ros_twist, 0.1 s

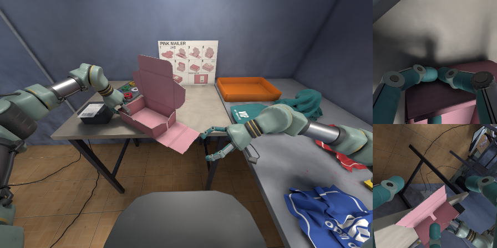R 399 -102 899, 0 76 -64, -8 64 76, 91, tips 0 -53 147, 46 27 147, -46 27 147. L 666 314 882, 26 -18 -95, 96 -5 27, 8, tips 0 12 144, 8 0 142, -13 -8 146. Base. Camera 110 -2 1292, 74 -2 -67, -2 -100 0

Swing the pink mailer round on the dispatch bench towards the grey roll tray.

right_twist: {linear: {x: 0.000, y: 0.000, z: 0.000}, angular: {x: 0.00, y: 0.00, z: 0.00}}
right_gripper: {position: 0.091}
right_thumb: {thumb_x: 0.000, thumb_y: 0.000, thumb_z: 0.000}
right_index: {index_x: 0.000, index_y: 0.000, index_z: 0.000}
right_middle: {middle_x: 0.000, middle_y: 0.000, middle_z: 0.000}
left_twist: {linear: {x: 0.000, y: 0.000, z: 0.000}, angular: {x: 0.00, y: 0.00, z: 0.00}}
left_gripper: {position: 0.013}
left_thumb: {thumb_x: 0.000, thumb_y: 0.017, thumb_z: -0.001}
left_index: {index_x: 0.013, index_y: -0.010, index_z: 0.000}
left_middle: {middle_x: -0.011, middle_y: -0.010, middle_z: -0.003}
cmd_vel: {linear: {x: 0.000, y: 0.000}, angular: {z: 0.00}}
